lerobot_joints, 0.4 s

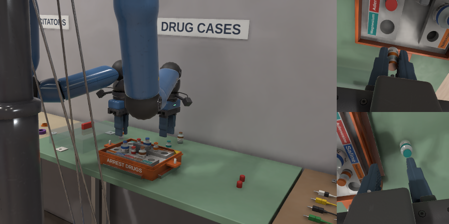R joints -24 9 96 0 -106 -71, 455 -51 89, -1 0 -100, 100 9 -1, 42. L joints -31 -9 117 -1 -107 -54, 335 67 90, 1 0 -100, -100 -10 -1, 17. Torso joints 752. Base. Camera -490 -747 449, 78 58 -23, 60 -80 5
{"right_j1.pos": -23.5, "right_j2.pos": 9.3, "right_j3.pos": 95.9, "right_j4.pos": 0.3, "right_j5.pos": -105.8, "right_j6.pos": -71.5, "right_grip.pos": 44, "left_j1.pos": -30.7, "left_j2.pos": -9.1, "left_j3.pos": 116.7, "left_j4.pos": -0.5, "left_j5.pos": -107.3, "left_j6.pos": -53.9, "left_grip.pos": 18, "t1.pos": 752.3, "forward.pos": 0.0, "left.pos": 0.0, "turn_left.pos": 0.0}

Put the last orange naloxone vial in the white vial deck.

{"right_j1.pos": -23.0, "right_j2.pos": 12.5, "right_j3.pos": 88.8, "right_j4.pos": 0.0, "right_j5.pos": -101.4, "right_j6.pos": -72.2, "right_grip.pos": 44, "left_j1.pos": -43.2, "left_j2.pos": -13.0, "left_j3.pos": 119.0, "left_j4.pos": 0.0, "left_j5.pos": -105.9, "left_j6.pos": -41.2, "left_grip.pos": 12, "t1.pos": 752.3, "forward.pos": 0.0, "left.pos": 0.0, "turn_left.pos": 0.0}
